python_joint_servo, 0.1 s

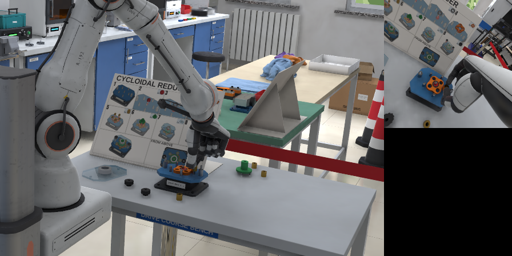R joints 34 14 125 59 31 -98, 547 -190 924, 2 10 -99, 100 0 2, 3, tips 24 47 155, 26 78 158, 9 63 92, -14 60 82, -31 58 75. Torso joints 536. Base. Camera -1169 -852 1565, 89 36 -27, 39 -92 7
arm.servo_j([0.595, 0.236, 2.182, 1.038, 0.534, -1.710])
arm.gripper.move(0.003)
arm.move_thumb(0.024, 0.047, 0.155)
arm.move_index(0.026, 0.078, 0.158)
arm.move_middle(0.009, 0.063, 0.092)
arm.move_ring(-0.014, 0.060, 0.082)
arm.move_little(-0.031, 0.058, 0.075)
torso.move(0.536)
base.move(0.000, 0.000, 0.000)

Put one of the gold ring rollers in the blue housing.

arm.servo_j([0.594, 0.255, 2.184, 1.083, 0.524, -1.752])
arm.gripper.move(0.000)
arm.move_thumb(0.025, 0.050, 0.153)
arm.move_index(0.027, 0.075, 0.156)
arm.move_middle(0.009, 0.063, 0.094)
arm.move_ring(-0.015, 0.060, 0.083)
arm.move_little(-0.030, 0.058, 0.076)
